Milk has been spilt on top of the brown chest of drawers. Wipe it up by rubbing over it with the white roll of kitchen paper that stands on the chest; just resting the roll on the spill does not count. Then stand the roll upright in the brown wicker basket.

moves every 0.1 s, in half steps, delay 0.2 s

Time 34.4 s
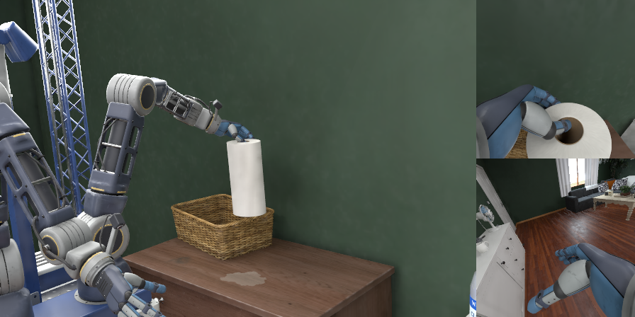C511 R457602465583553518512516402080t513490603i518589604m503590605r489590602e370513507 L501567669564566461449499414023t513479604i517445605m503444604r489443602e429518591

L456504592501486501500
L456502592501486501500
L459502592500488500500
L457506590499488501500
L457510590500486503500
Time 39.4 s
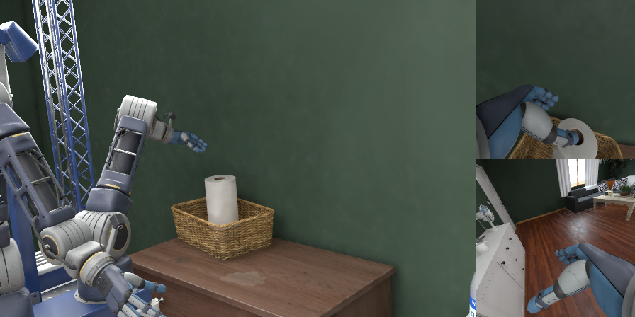C511 R457602465583553518512516402080t513490603i518589604m503590605r489590602e370513507 L459577718578559478472500404063t512499604i517424605m503423605r489423602e424535626

hold
hold
hold
hold
hold
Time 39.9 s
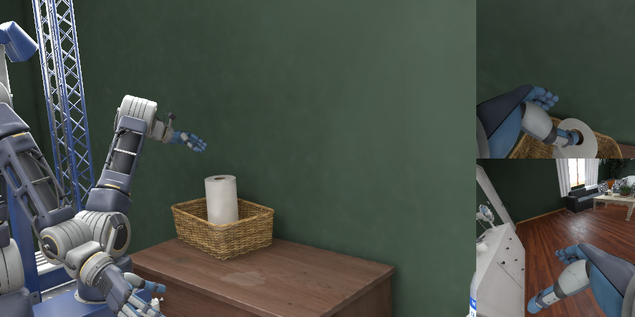C511 R457602465583553518512516402080t513490603i518589604m503590605r489590602e370513507 L459577718578559478472500404063t512499604i517424605m503423605r489423602e424535626

hold
hold
hold
hold
hold
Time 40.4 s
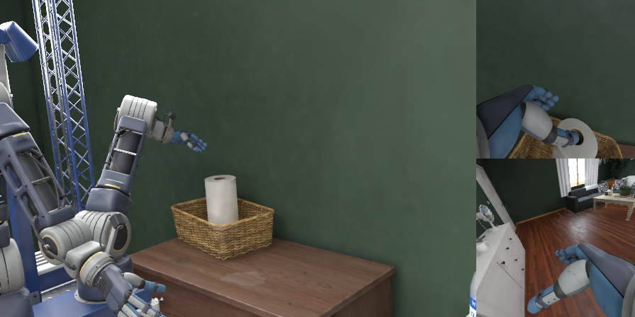C511 R457602465583553518512516402080t513490603i518589604m503590605r489590602e370513507 L459577718578559478472500404063t512499604i517424605m503423605r489423602e424535626

done
